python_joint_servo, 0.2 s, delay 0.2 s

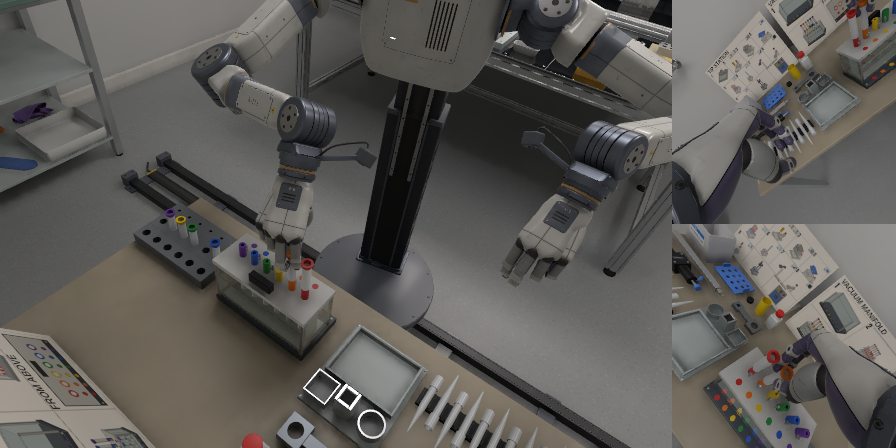R joints 59 23 -62 93 33 -80 51, 626 -48 1004, 1 1 -100, 99 14 1, 8, tips 14 35 125, 24 56 126, 6 60 125, -10 43 56, -22 42 51. L joints 45 70 -46 117 65 -62 22, 519 300 1043, 0 0 -100, -94 35 0, 16, tips 15 -31 124, 24 -62 125, 7 -63 125, -10 -40 66, -21 -39 59. Torso joints 782. Camera 1085 157 1593, -68 -20 -71, -37 92 9
right.servo_j([1.036, 0.398, -1.089, 1.626, 0.575, -1.394, 0.890])
right.gripper.move(0.008)
right.move_thumb(0.014, 0.035, 0.125)
right.move_index(0.024, 0.056, 0.126)
right.move_middle(0.006, 0.060, 0.125)
right.move_ring(-0.010, 0.043, 0.056)
right.move_little(-0.022, 0.042, 0.051)
left.servo_j([0.786, 1.230, -0.798, 2.039, 1.131, -1.084, 0.392])
left.gripper.move(0.016)
left.move_thumb(0.015, -0.031, 0.124)
left.move_index(0.024, -0.062, 0.125)
left.move_middle(0.007, -0.063, 0.125)
left.move_ring(-0.010, -0.040, 0.066)
left.move_little(-0.021, -0.039, 0.059)
torso.move(0.782)

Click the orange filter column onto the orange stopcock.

right.servo_j([1.055, 0.399, -1.075, 1.637, 0.594, -1.422, 0.883])
right.gripper.move(0.033)
right.move_thumb(0.015, 0.024, 0.125)
right.move_index(0.024, 0.070, 0.126)
right.move_middle(0.006, 0.072, 0.125)
right.move_ring(-0.010, 0.040, 0.061)
right.move_little(-0.022, 0.040, 0.055)
left.servo_j([0.786, 1.231, -0.798, 2.040, 1.131, -1.083, 0.392])
left.move_middle(0.007, -0.062, 0.125)
